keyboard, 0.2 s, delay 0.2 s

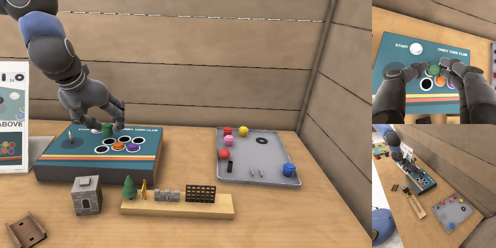R -213 329 613, 14 84 52, 98 -19 3, 27, tips 0 -26 177, 15 23 177, -15 25 178. Base. Camera 443, 1 47 88, 100 -3 0

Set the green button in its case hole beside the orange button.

> f5 s1 x3
